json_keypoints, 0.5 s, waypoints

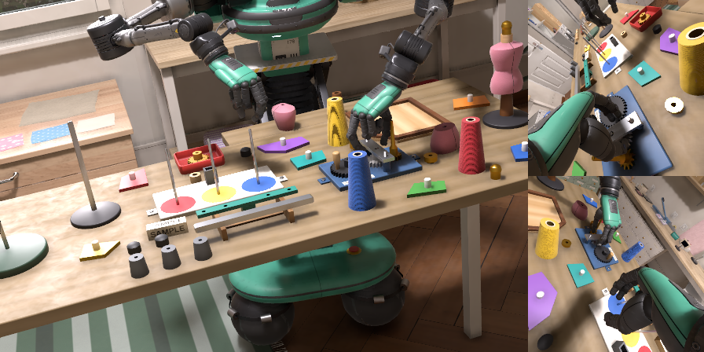R 517 -134 140, 0 0 -100, 71 71 0, 30, tips 15 24 125, 24 69 125, 6 69 126, -10 40 66, -22 39 60. L 600 117 53, 2 0 -100, -19 98 -1, 38, tips 15 -20 124, 24 -73 126, 7 -73 125, -10 -40 65, -22 -40 58. Camera 2001 -187 671, -91 4 -42, 11 98 -14
{"right": {"points": [517.8, -134.1, 260.1, 499.7, -152.1, 140.2, 535.0, -116.9, 140.0], "thumb": [15.4, 24.4, 124.8], "index": [23.6, 69.3, 124.9], "middle": [5.9, 69.1, 125.8], "ring": [-9.9, 40.3, 66.1], "little": [-21.7, 39.0, 59.8]}, "left": {"points": [596.9, 117.5, 172.8, 594.1, 145.9, 52.6, 605.2, 88.7, 53.0], "thumb": [15.3, -19.9, 124.1], "index": [23.6, -73.3, 125.6], "middle": [6.5, -73.0, 125.0], "ring": [-10.1, -40.4, 64.6], "little": [-21.9, -39.6, 57.6]}}

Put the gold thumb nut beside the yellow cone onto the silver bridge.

{"right": {"points": [517.4, -134.3, 260.2, 499.7, -152.2, 140.2, 535.0, -116.6, 140.2], "thumb": [15.1, 23.9, 124.3], "middle": [6.0, 69.0, 125.8], "ring": [-9.9, 40.3, 65.6], "little": [-21.5, 39.0, 59.9]}, "left": {"points": [580.1, 115.1, 205.5, 577.2, 144.5, 85.5, 588.8, 86.6, 85.5], "thumb": [15.4, -19.9, 124.2], "index": [24.5, -73.6, 125.5], "middle": [6.5, -73.1, 124.9], "ring": [-10.1, -40.4, 66.0], "little": [-21.4, -39.5, 59.5]}}
